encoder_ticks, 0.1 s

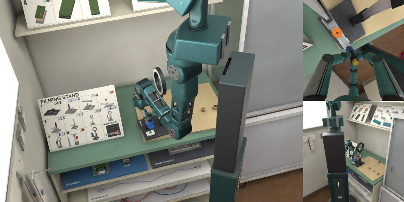R joints 30 0 118 -4 -87 164, 339 -196 183, -23 -13 -96, -93 34 17, 15, tips 0 -16 152, 13 8 151, -14 8 152. Torso joints 830. Base. Camera -242 1002 1375, 33 -70 -64, -93 -37 -7
2388,2051,3394,2003,1061,3916,15,0,-16,152,13,8,151,-14,8,152,830,0,0,2048

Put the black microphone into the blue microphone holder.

2388,2048,3391,2004,1068,3916,0,0,-4,146,-1,2,144,1,0,143,830,0,0,2048
